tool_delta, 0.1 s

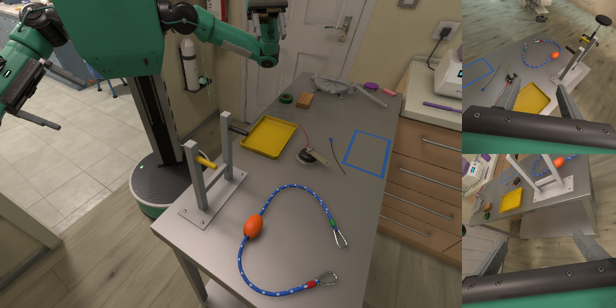R -392 257 446, 80 60 2, -30 43 -85, 110. L 109 179 667, 9 55 -83, -99 -1 -12, 60. Camera 505, -2 70 72, 100 2 0

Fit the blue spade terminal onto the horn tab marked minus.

R500500500500500500500 L479450544507488505500
